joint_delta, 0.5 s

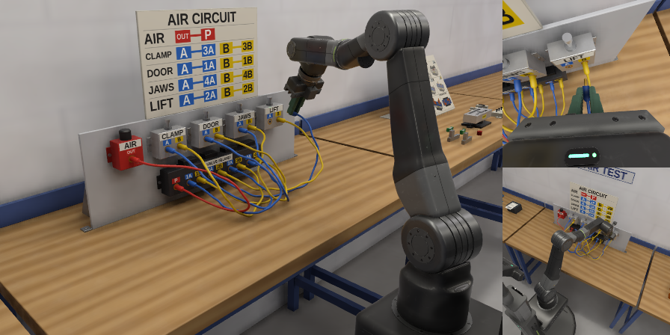R joints 12 31 61 4 59 -9, 685 -182 221, 50 -4 -86, -8 -100 0, 12. Torso joints 353. Base. Camera -362 846 555, 73 -59 -34, -64 -77 -1

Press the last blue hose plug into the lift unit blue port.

R485535492549483398489
